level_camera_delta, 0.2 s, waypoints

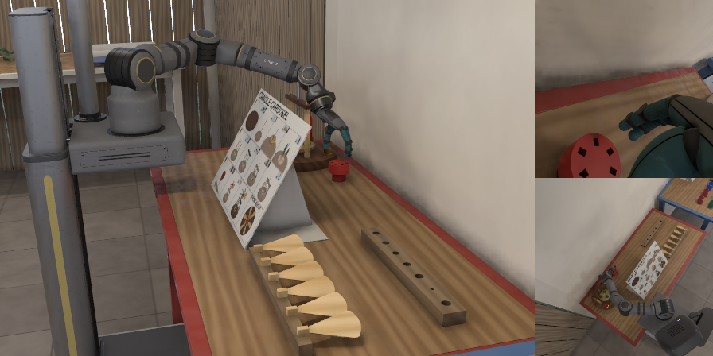R 184 505 1645, -1 100 0, 59 0 -80, 74, tips 12 -4 105, 20 83 106, 5 83 105. Base. Camera 594, -1 34 94, 100 2 0

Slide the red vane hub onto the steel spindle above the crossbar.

R501507498500500500499t500501500i500500500m500500500 B501500500
